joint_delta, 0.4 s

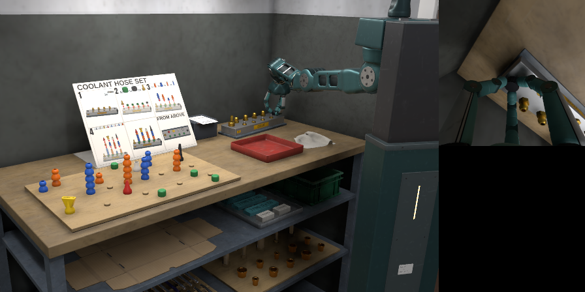R joints -13 73 28 -36 -69 -113, 764 97 62, 22 6 -97, -68 72 -11, 21, tips 0 -19 152, 16 9 152, -16 9 151. Torso joints 558. Base. Camera -1182 781 548, 93 -20 -31, -21 -98 2

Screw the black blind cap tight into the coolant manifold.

R502494514509502482502t500499500i501500500m499500500 B500500500
